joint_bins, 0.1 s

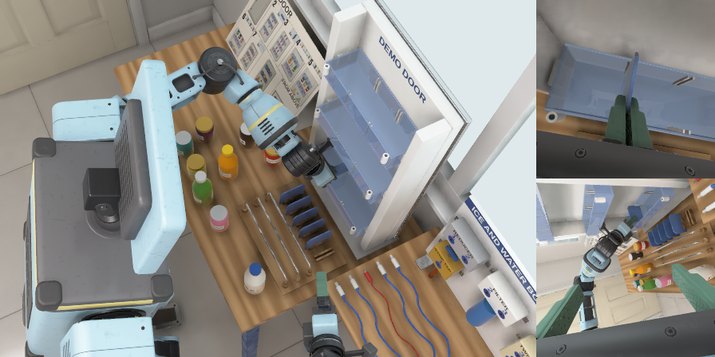R joints 85 65 -49 111 124 -59 41, 474 -191 422, 19 87 -46, 6 -48 -88, 110. L joints 103 35 -105 91 47 -66 88, 624 225 146, 54 16 -82, 29 -96 0, 3. Torso joints 462. Base. Camera 253 -499 1712, 11 42 -90, 98 -18 4

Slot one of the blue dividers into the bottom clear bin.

129 128 128 128 128 128 128 255 129 127 124 127 128 131 131 0 127 128 128 128
